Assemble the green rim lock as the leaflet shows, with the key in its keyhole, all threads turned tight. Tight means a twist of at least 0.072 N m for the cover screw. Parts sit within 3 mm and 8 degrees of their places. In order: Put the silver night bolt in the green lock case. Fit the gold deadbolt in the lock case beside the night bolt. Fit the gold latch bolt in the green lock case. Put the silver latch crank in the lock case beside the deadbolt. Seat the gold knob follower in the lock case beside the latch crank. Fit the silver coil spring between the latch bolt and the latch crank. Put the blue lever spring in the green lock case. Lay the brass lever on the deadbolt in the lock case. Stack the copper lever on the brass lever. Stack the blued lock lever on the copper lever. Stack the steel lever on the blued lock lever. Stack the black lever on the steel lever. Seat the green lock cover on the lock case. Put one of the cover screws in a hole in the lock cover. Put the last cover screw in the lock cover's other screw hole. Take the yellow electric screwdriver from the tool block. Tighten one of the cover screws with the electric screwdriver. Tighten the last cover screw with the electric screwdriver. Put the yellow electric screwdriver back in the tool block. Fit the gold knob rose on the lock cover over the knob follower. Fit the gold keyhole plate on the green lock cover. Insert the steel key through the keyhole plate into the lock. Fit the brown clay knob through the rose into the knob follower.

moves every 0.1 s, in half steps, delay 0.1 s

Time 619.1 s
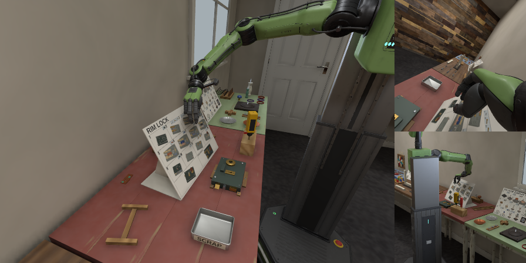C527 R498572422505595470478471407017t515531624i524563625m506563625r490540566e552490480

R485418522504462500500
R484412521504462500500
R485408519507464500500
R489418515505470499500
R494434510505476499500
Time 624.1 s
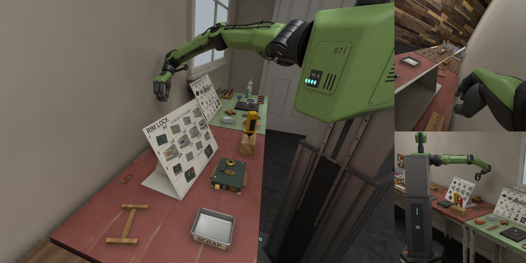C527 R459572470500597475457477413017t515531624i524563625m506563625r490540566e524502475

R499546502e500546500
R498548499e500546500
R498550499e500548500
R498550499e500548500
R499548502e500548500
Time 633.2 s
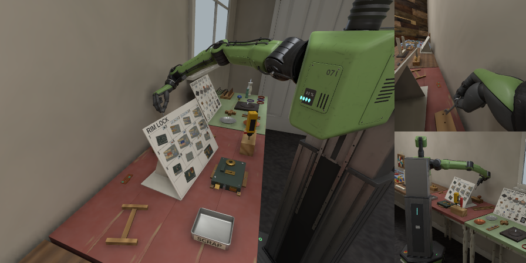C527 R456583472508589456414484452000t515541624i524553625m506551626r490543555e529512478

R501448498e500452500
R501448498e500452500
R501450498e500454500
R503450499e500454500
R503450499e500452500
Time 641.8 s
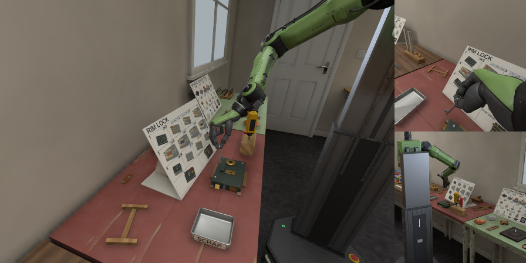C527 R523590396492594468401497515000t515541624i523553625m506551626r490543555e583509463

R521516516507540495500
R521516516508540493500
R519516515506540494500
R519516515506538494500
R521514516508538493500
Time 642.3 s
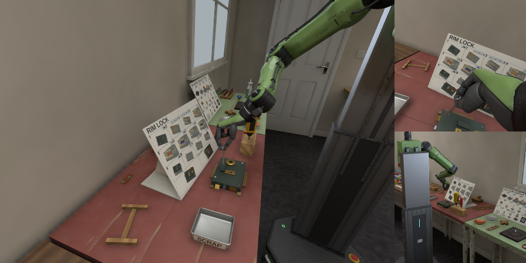C527 R527594400487596477412500548000t515541624i523552625m506551626r490543555e589519459

R519514515508540493500
R517514514508540493500
R518516513508540493500
R519516511508538493500
R517514510508538493500
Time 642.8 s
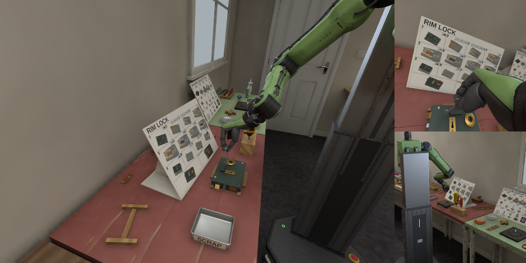C527 R533599405487599489437501578000t515541624i523552625m506551626r490543555e593527450

R516514509508540493500
R518514505508540493500
R517514503508538493500
R513512501510538494500
R512514500510538494500
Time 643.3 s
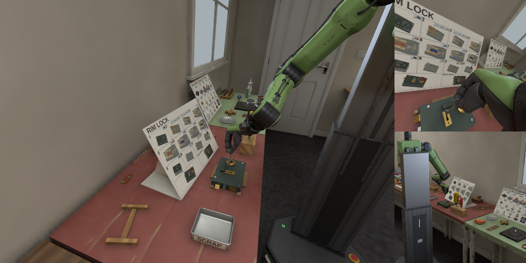C527 R537602407491600501467496594000t515541624i523552625m506551626r490543555e593534438

R510512499510538494500
R510512499512536495500
R506508497509530496500
R506506497508522498500
R504502498505512499500
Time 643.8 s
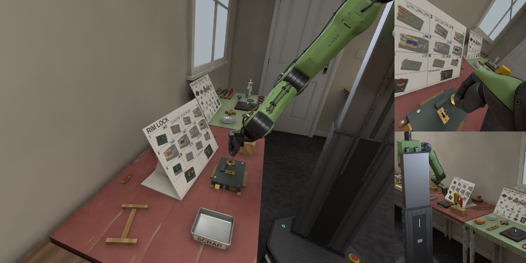C527 R539605406496599511494489599000t515541624i523552625m506551626r490543555e591536426

hold
R500498500
hold
R500500500500502500500
R498502499502506501500
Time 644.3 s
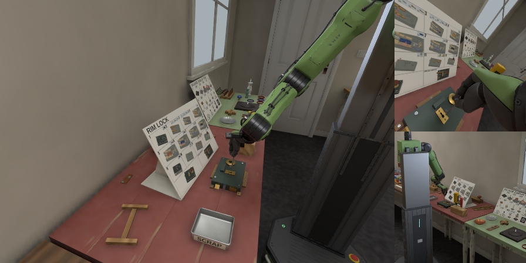C527 R539605407497599512497488599000t515541624i523552625m506551626r490543555e591536425

R497504498503512502500
R497506498506520501500
R498506496509528501500
R499506495512532500500
R501506494513534498500
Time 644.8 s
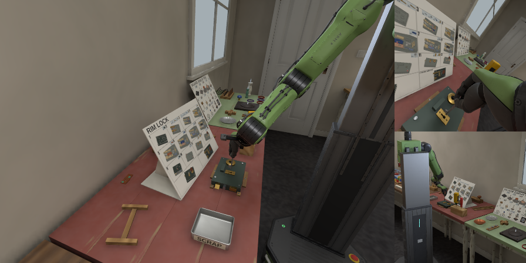C527 R539606406499598518513483598000t515541624i523552625m506551626r490543555e587536415

R504512493510528499500
R505516496505518499500
R504516498
R502512501500502500500
hold
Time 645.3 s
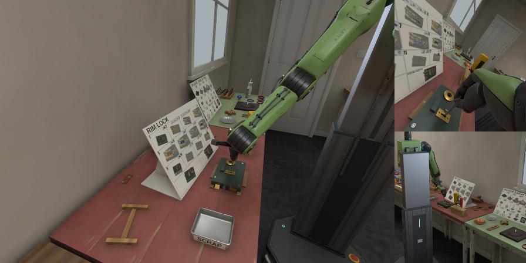C527 R540610405503597523529477593000t515541624i523552625m506551626r490543555e584534406

hold
R498500499500500500500
hold
hold
hold
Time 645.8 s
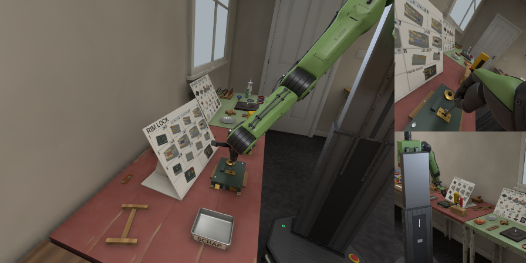C527 R540610406503597523530477593000t515541624i523552625m506551626r490543555e584534406

hold
R502502501499498502500
R502504501
R502504501
R502506501
R502508501
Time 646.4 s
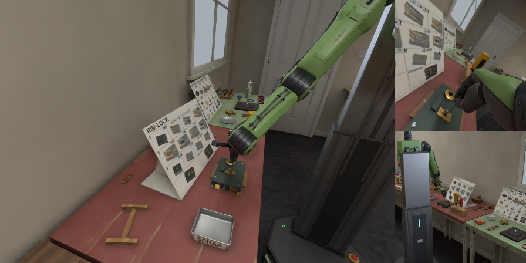C527 R540611406502597522529478593000t515541624i523552625m506551626r490543555e584534406

R500510500498500499500
R500510500
R500510500
R500508500499500502500
R500508500
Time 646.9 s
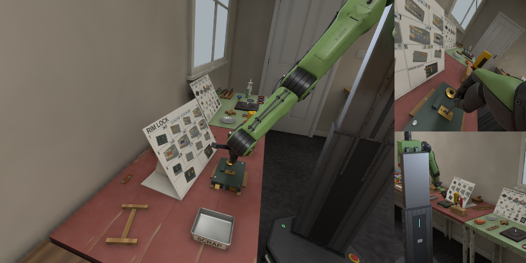C527 R540614406503598521529479593000t515541624i523552625m506551626r490543555e584534405

R502510501498500499500
R500510500498500499500t502510497m499493497
R500510500
R501510503497500501500
R499510502
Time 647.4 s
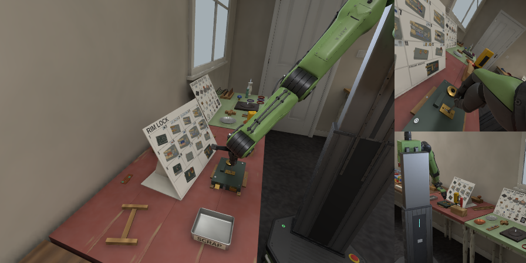C527 R540616406503598520529481594000t515541624i523553625m506551626r490543555e584533403

R500510500
R500510500
R500508500
R500500500
hold
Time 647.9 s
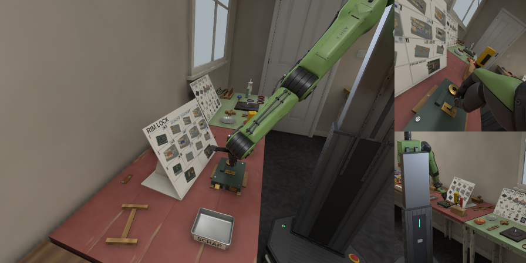C527 R540618406503598519529482594000t515541624i524553625m506551626r490543555e583533402

hold
R500500500
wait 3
Rt500510496
R503500499
R504502498
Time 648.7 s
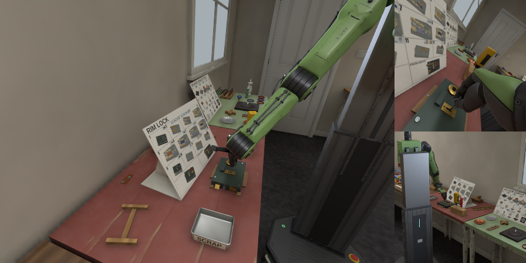C527 R540618407503598519529481594000t515541624i523553625m506551626r490543555e583533403

R503504499
hold
R500506500500500500500
hold
R498500499
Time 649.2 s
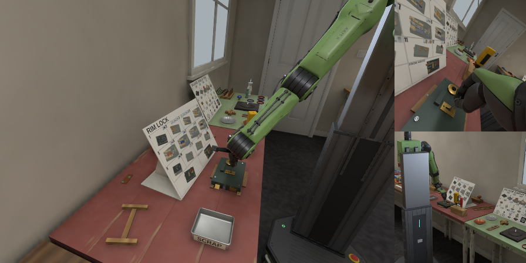C527 R540618406503598518529482594000t515542623i524553626m506551626r490543555e583533402

hold
hold
hold
R502502501
hold
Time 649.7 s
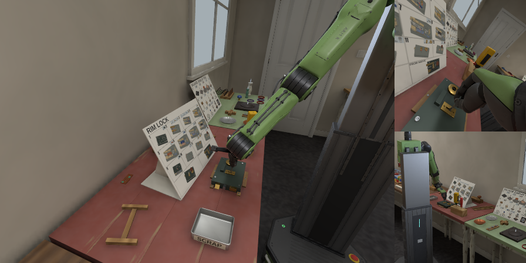C527 R540618406503598519529482594000t515542624i524553625m506551626r490543555e583533402

hold
R498500499
hold
R498500499498498499500
R498500499497494501500
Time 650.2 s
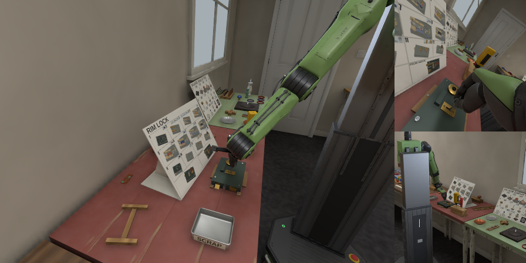C527 R540618406503598518529482594000t515542624i524553625m506551626r490543555e583533402

R498502499496492500500t501509497m500493496
R499502497496490500500
R498502499498498499500
R497502501502508501500
R497500501504514500500
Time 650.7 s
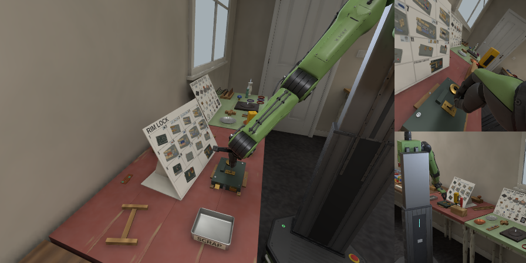C527 R540618406502599517526483595000t515541624i523552625m506551626r490543555e584533403

R502500501504512500500
R504500500502504501500
R505500499497492501500
R504500498496488500500
R500500500
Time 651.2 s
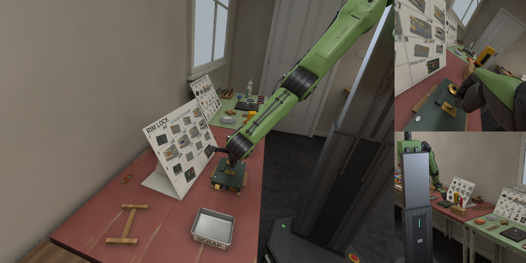C527 R540618406502598518527482595000t515541624i523552625m506551626r490543555e584534404

hold
hold
R498500499
hold
hold
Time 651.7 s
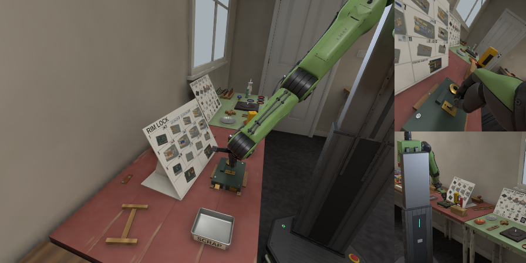C527 R540619406502599517526483595000t515541624i523552625m506551626r490543555e584534404

hold
hold
hold
Rt500507498i499495498m500496498
Rt500502499i500499499m500499499
Rt500499500i500501500m500501500
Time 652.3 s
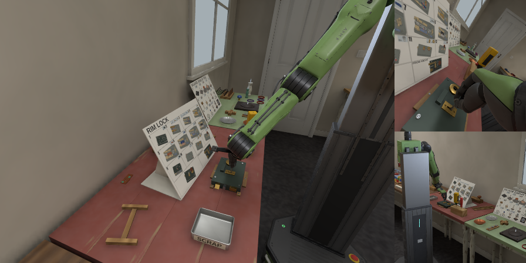C527 R540618406502599517526483595000t515540624i524553625m507551626r490543555e584534404

Rt500498500i500503500m500502500
Rt500497500i500503500m500503500
Rt500496500i500505500m500505500r500500501
Rt500490500i500510500m500512499r500498505
Rt500492500r500497506
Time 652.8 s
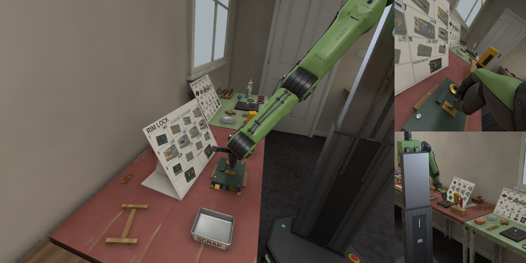C527 R540618406502599517526483595009t515534624i524559625m507558626r490542557e584534404

Rm500507500r500497507
Rr500499506
hold
R500496500
R500490500502500501500
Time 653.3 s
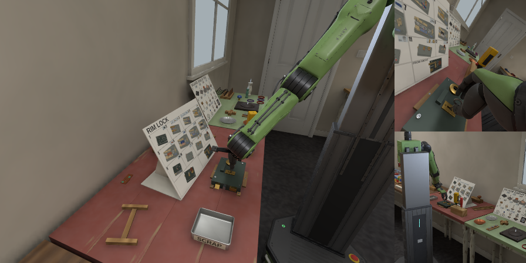C527 R540618406502599517526483595021t515529624i524565625m507565626r490540565e584534404

R500480500504500500500
R503474499504500500500
R501470498504500500500
R500470500504500500500r500500501
R500480500
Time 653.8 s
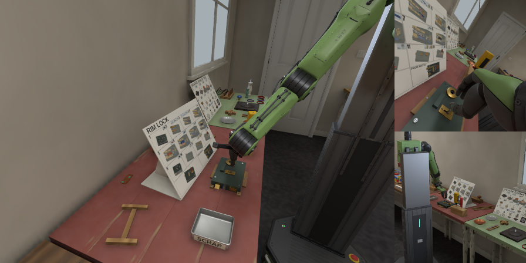C527 R540611406502598521526479594021t515529624i524565625m507565626r490540566e585535408

R500492500502500501500
hold
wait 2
R499500502500498500500t500494501i500505500m500505500
R495500504497496501500t500486501i500514500m500514500
R492502507497492501500t500479500i500521500m500521500
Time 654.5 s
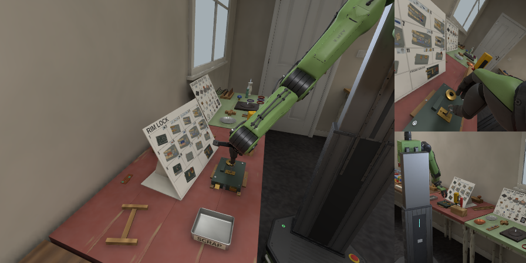C527 R539611407501598520524480595039t515520625i524574626m507575626r490540566e586535409

R487504511495488501500
R479504516492482502500
R472504521491474504500
R466504522488468505500
R463502525488464505500t500499500
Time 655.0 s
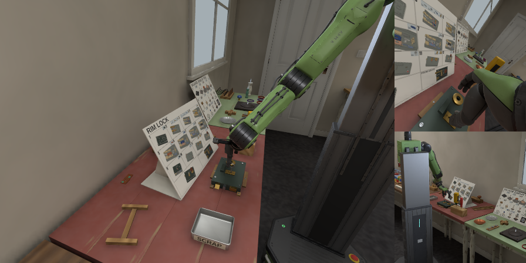C527 R533612410496599513507487599065t515507624i524587625m507587626r490540566e586535418

R463500525490462506500
R463496525492460507500
R465494521493460505500
R465492517494460503500
R467492513495460504500
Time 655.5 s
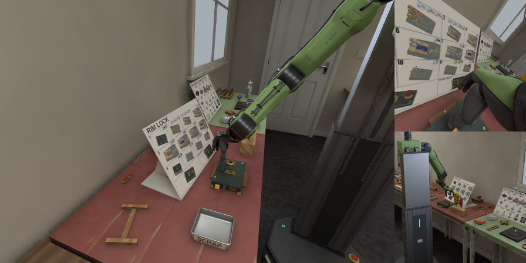C527 R523611416489599503473494596066t515506624i524587625m507587626r490540566e587533431

R470490513495462504500
R470488513497460505500
R472486509497460505500
R473486507498460503500
R476486505500460504500
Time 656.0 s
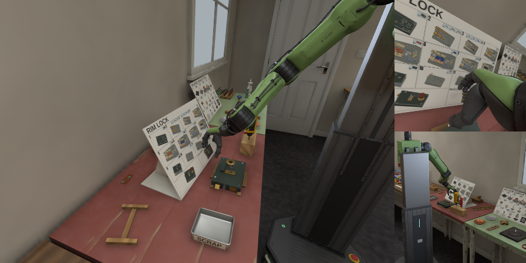C527 R515608418485599496439495579066t515506624i524587625m507587626r490540566e587528443

R477484503501460503500
R478484501501462503500
R481484501501462503500
R483484502501460503500
R485484498501460503500
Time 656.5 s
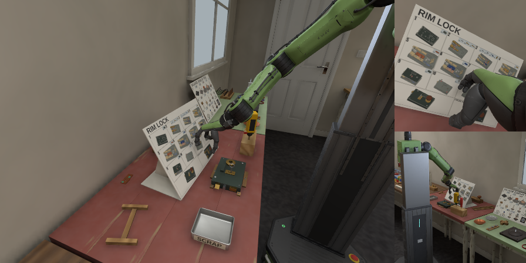C527 R510605418485599492417492556066t515506624i524587625m507587626r490540566e585521452

R485484498501460503500
R486484497502460504500
R489484496503460502500
R490482497503460502500
R492482498502460504500
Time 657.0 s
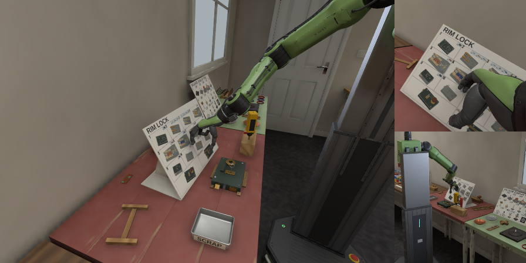C527 R507600417486598489403489519066t515506624i524587625m507587626r490540566e582514458

R493482496503462502500
R493482496503462502500
R495482497503460502500
R497482498503460502500
R497480498503460502500
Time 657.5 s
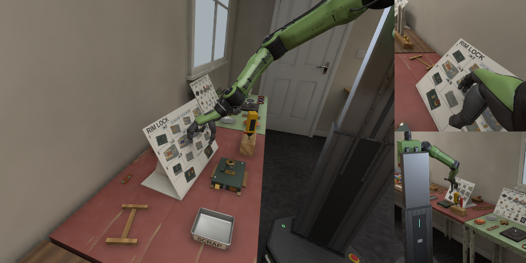C527 R505596416488599488402487488066t515506624i524587625m507587626r490540566e579505463

R497480498503460502500
R497480501502460501500
R499478502502462501500
R498476503503462502500
R498474503503460502500
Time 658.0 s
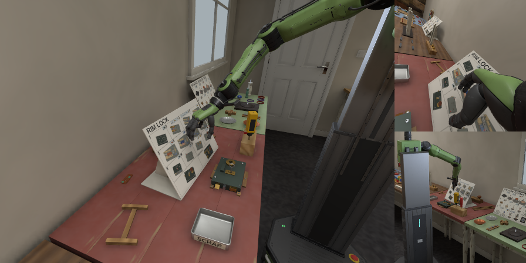C527 R505591416491599487412486455066t515506624i524587625m507587626r490540566e574496464

R499472506502460501500
R499470506502460501500
R498468508502460501500
R497464510502460501500
R496460511503460499500
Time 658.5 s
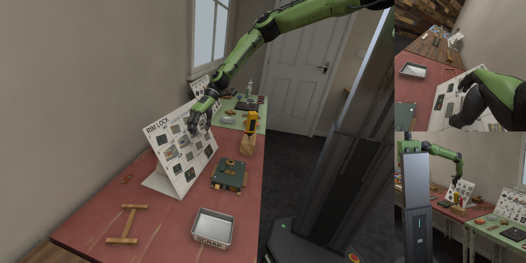C527 R504583418495599486434486426066t515506624i524587625m507587626r490540566e568487463

R496456511503460499500
R495452513501460498500
R494448515501460498500
R491440516501460498500
R489434515501460498500
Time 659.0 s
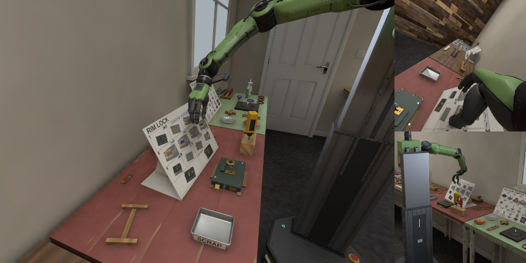C527 R503570422500599487464488408066t515506624i524587625m507587626r490540566e562478459

R489426515501460498500
R489420515501460498500
R487410515501462498500
R489408515501464498500
R492416509501470498500
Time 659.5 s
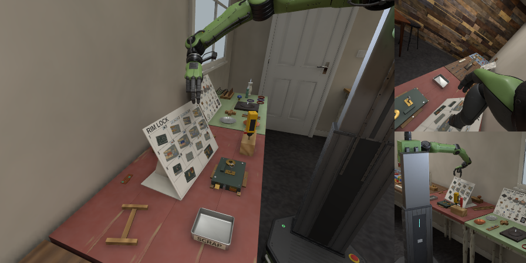C527 R499549426505599488497488401066t515506624i524587625m507587626r490540566e556469451

R496432507501476498500
R500460504501486498500
hold
hold
hold
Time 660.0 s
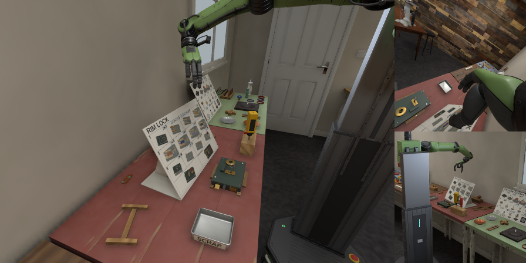C527 R499540427507599489509489401066t515506624i524587625m507587626r490540566e554466448

R501500498
hold
R502500497
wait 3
B500500497
B500500488
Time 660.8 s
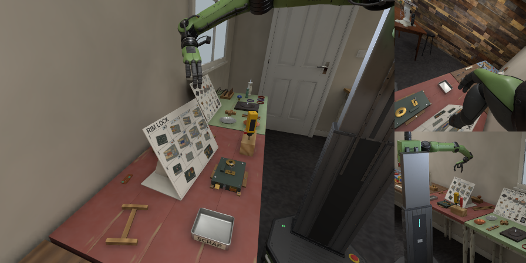C527 R499540427508599489508489401066t515506624i524587625m507587626r490540566e554466448

B500500473
R501500503 B500500459
R501500505 B500500446
R501500505 B500500436
R502498504 B500500428
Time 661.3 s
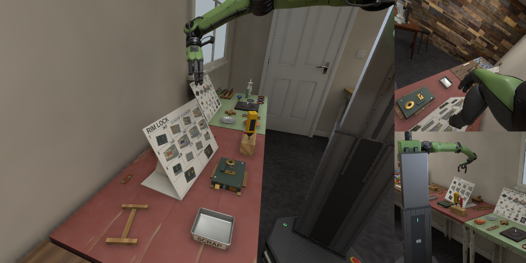C527 R503540449506599489496489401066t515506624i524587625m507587626r490540566e562466466

B500500423
R502498501 B500500420
R502500501500502500500 B500500421
B500500424
B500500430
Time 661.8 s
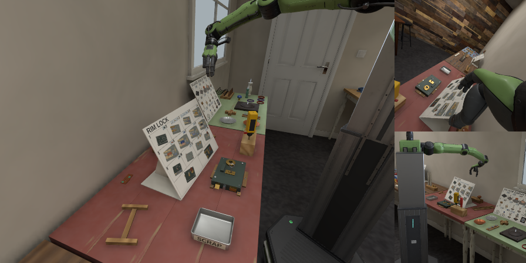C527 R522540495503599487468489406066t515506624i524587625m507587626r490540566e583466494

B500500438
R500498496 B500500449
R499498495 B500500461
B500500475
R498500496
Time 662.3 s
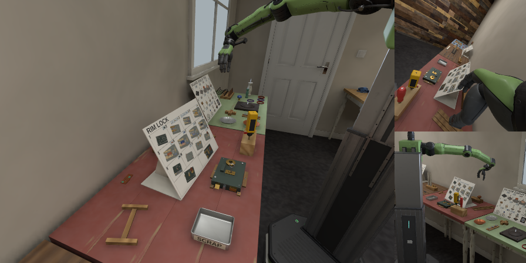C527 R542540522500599487451488414066t515506624i524587625m507587626r490540566e600466508

R496500495500498500500 B506500498
B516500501
B528500501
R491502495501500498500 B538500502
B548500502
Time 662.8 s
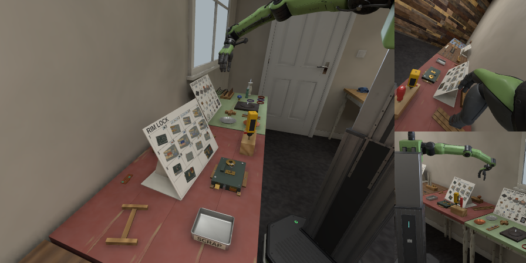C527 R534540518500599487451488414066t515506624i524587625m507587626r490540566e591466504

B557500502
B564500502
B568500502
R498500499 B571500502
B571500502
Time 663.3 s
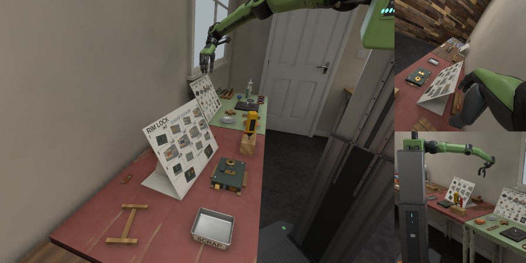C527 R507540505500599487451489413066t515506624i524587625m507587626r490540566e561466490

B569500503
B565500503
B559500502
B552500501
B542500501
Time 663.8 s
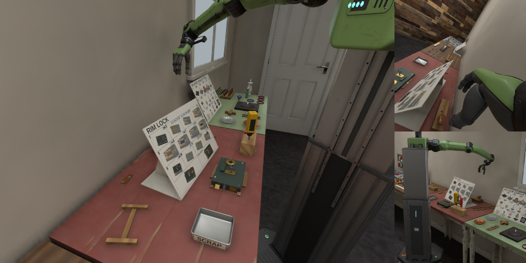C527 R476540490501599487452489413066t515506624i524587625m507587626r490540566e531466476

B532500501
B520500501
B509500500
hold
hold
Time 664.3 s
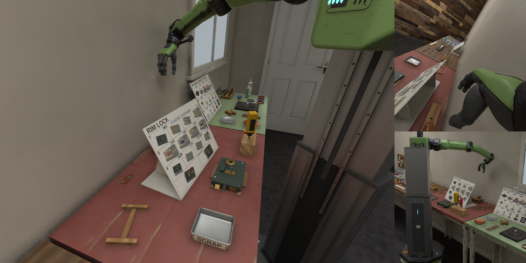C527 R464540485501599487452489413066t515506624i524587625m507587626r490540566e522466472

hold
hold
hold
hold
hold
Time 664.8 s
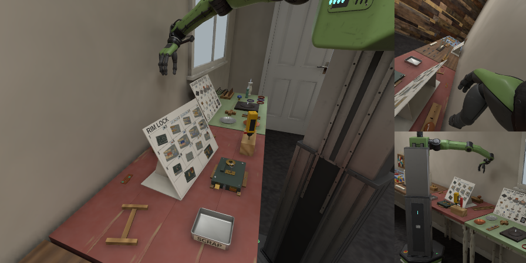C527 R465540485501599487452489413066t515506624i524587625m507587626r490540566e523466472

hold
R500502500
R498508499e500508500
R500516500e500518500
R500526500e500528500
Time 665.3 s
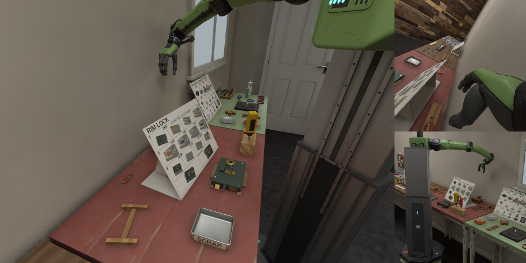C527 R465542485501599487452489413066t515506624i524587625m507587626r490540566e523468472

R500534500e500534500
R500544500e500542500
R500550500e502546501
R500558500e502550501
R500558500e502550501
